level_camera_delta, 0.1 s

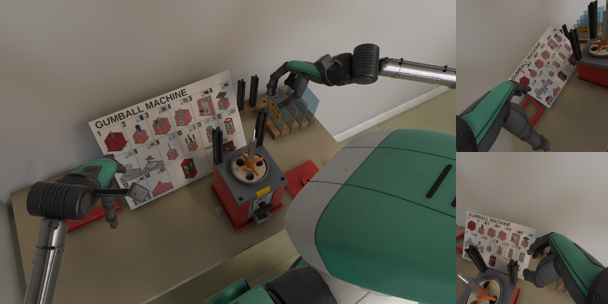R 129 591 560, -48 86 -17, -46 -8 89, 30, tips 15 24 124, 24 69 125, 6 69 125, -10 40 61, -22 39 56. L -226 608 299, -1 100 0, 9 0 -100, 96, tips 15 16 121, 21 -108 123, 4 -110 123, -13 -111 119, -28 -108 100. Base. Camera 925, 1 83 56, 100 -1 0

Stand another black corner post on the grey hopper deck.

R518495545505502502501t499500500i500500500m500500500r500500504l500500502 L500500500t500500500i500496497m500500500r500500500l500500500 B500500500
